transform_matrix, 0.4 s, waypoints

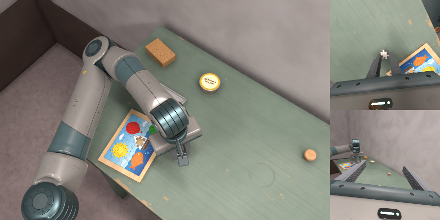R 659 -112 322, 6 100 -7, 100 -6 4, 128. L 413 375 47, 11 4 -99, -95 -29 -12, 27. Camera 354 32 995, 3 46 -89, 99 -12 -3
right matrix: -0.037 0.997 0.063 0.659 0.073 -0.060 0.996 -0.112 0.997 0.041 -0.071 0.322; gripper: 0.128
left matrix: 0.290 -0.950 0.113 0.413 -0.957 -0.288 0.036 0.375 -0.002 -0.119 -0.993 0.047; gripper: 0.027

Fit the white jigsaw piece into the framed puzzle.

right matrix: -0.038 0.997 0.063 0.659 0.073 -0.060 0.995 -0.111 0.997 0.043 -0.071 0.322
left matrix: -0.293 -0.956 0.001 0.330 -0.956 0.293 -0.004 0.424 0.003 -0.002 -1.000 0.043; gripper: 0.024
